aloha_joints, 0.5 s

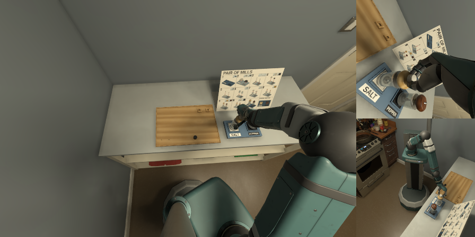R joints -43 40 111 -13 -33, 492 393 182, 35 -13 -93, 36 93 0, 20, tips 15 29 125, 24 63 125, 7 64 125. Torso joints 772. Base. Head 62 62. Camera -30 230 885, 22 42 -88, 88 -47 0
[-0.749, 0.698, 1.930, -0.223, -0.581, 0.20, 0.015, 0.029, 0.125, 0.024, 0.063, 0.125, 0.007, 0.064, 0.125, 0.772, 0.000, 0.000, 0.000, 1.083, 1.081]

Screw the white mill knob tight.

[-0.688, 0.699, 1.928, -0.179, 0.367, 0.04, 0.016, 0.035, 0.124, 0.024, 0.062, 0.125, 0.006, 0.061, 0.125, 0.772, 0.000, 0.000, 0.000, 1.082, 1.081]
